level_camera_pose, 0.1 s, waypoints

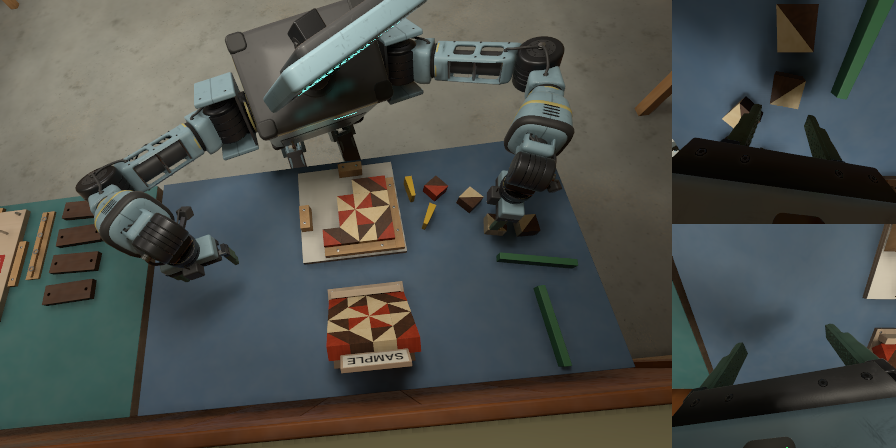R -365 765 221, 0 100 1, 95 0 32, 110. L 332 853 371, -1 100 0, -17 0 -99, 61. Base. Camera 937, -8 92 39, 100 9 0
R409691305500600501595500532110 L583713343499600500483500401061 B500500500

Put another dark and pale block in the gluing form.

R409692305500600500595500532110 L588715342498600499487499401061
